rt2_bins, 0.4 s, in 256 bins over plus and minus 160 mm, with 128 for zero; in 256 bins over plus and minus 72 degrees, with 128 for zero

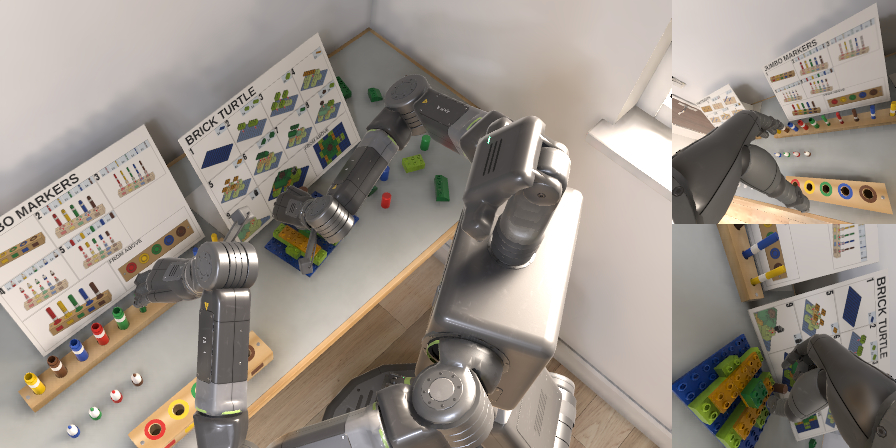R 399 -222 91, -4 -50 -87, 100 -6 -1, 28, tips 15 17 124, 15 77 126, 6 43 74, -10 40 66, -21 39 60. L 471 136 335, 0 0 -100, -100 0 0, 96, tips 15 12 123, 21 -106 124, 4 -106 125, -13 -107 122, -28 -104 102. Base. Camera 92 596 1455, 14 -51 -85, -95 -32 4

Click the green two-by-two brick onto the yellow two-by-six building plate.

0 128 129 108 121 128 108 179 128 128 128 128 128 128 128 128 128 128 128 128 128 128 128 127 129 128 128 128 128 0 128 128 128 128 128 128 128 128 128 128 128 128 128 128 128 128 128 128
